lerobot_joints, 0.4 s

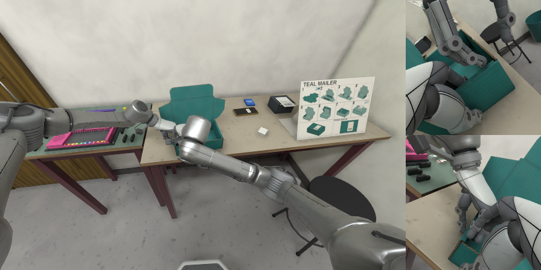R joints 45 15 -52 114 16 -90 60, 584 81 941, 6 17 -98, 95 30 11, 39, tips 14 22 134, 25 77 134, 7 78 135, -11 79 131. L joints 77 51 -101 73 -30 40 96, 663 123 880, 1 -8 -100, -10 99 -8, 6, tips 19 -50 133, 25 -72 135, 7 -71 133, -11 -70 130. Torso joints 719. Base. Camera 132 -4 1424, 73 -3 -68, -5 -100 0
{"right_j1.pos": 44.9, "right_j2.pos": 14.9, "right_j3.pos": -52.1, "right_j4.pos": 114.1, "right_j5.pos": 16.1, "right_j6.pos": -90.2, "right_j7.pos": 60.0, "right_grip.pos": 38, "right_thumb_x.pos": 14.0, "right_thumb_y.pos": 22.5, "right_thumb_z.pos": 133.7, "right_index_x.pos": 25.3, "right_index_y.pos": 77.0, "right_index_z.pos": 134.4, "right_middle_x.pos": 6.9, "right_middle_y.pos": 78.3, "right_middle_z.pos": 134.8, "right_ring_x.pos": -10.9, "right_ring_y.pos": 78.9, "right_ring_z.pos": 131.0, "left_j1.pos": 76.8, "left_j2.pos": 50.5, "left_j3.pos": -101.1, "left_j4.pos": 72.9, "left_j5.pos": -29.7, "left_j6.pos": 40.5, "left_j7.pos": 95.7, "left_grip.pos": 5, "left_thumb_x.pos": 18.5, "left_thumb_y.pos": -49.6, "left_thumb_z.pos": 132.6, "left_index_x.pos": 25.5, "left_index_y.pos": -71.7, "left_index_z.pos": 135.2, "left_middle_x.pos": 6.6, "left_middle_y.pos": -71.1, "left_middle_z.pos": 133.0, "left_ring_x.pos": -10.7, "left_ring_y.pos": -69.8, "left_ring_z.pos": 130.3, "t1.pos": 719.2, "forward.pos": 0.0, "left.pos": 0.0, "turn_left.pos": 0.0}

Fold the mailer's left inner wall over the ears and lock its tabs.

{"right_j1.pos": 48.1, "right_j2.pos": 13.9, "right_j3.pos": -50.2, "right_j4.pos": 114.2, "right_j5.pos": 21.2, "right_j6.pos": -96.4, "right_j7.pos": 59.7, "right_grip.pos": 40, "right_thumb_x.pos": 13.7, "right_thumb_y.pos": 22.3, "right_thumb_z.pos": 133.5, "right_index_x.pos": 24.2, "right_index_y.pos": 83.2, "right_index_z.pos": 137.3, "right_middle_x.pos": 7.0, "right_middle_y.pos": 78.8, "right_middle_z.pos": 134.7, "right_ring_x.pos": -10.9, "right_ring_y.pos": 79.1, "right_ring_z.pos": 131.1, "left_j1.pos": 76.9, "left_j2.pos": 50.8, "left_j3.pos": -101.1, "left_j4.pos": 73.5, "left_j5.pos": -29.8, "left_j6.pos": 40.2, "left_j7.pos": 95.9, "left_grip.pos": 0, "left_thumb_x.pos": 14.5, "left_thumb_y.pos": -55.5, "left_thumb_z.pos": 130.7, "left_index_x.pos": 25.2, "left_index_y.pos": -67.8, "left_index_z.pos": 134.3, "left_middle_x.pos": 6.1, "left_middle_y.pos": -68.8, "left_middle_z.pos": 132.2, "left_ring_x.pos": -10.7, "left_ring_y.pos": -67.7, "left_ring_z.pos": 129.4, "t1.pos": 718.8, "forward.pos": 0.1, "left.pos": 0.1, "turn_left.pos": 0.0}
